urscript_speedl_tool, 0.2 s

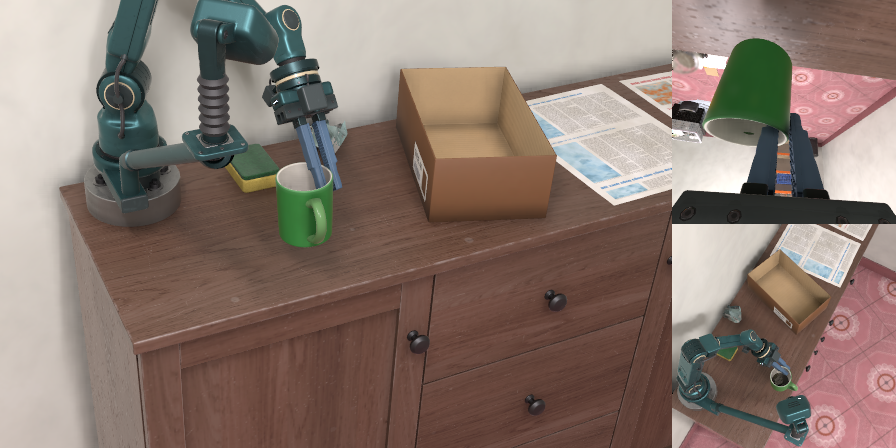R 17 771 1231, 31 77 -56, 87 0 48, 10. Camera 912, 2 56 83, 100 -4 0

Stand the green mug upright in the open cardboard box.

speedl(in_tool([0.000, 0.000, -0.002, 0.00, 0.00, 0.00]), a=5)
rq_move(255)
